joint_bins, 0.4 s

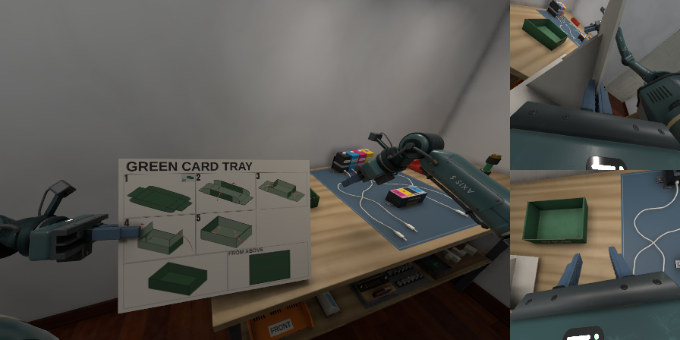R joints 74 35 -52 71 -105 75 -12, 661 -199 158, 46 39 -79, 64 -76 0, 50. L joints -36 47 52 124 -42 74 -34, 304 304 195, 39 -91 -14, -77 -41 48, 3. Torso joints 309. Base. Camera 119 19 464, 86 18 -48, 21 -98 0

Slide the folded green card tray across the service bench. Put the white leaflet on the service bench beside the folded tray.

106 180 148 183 160 136 114 116 156 161 59 149 105 57 137 0 128 128 128 128
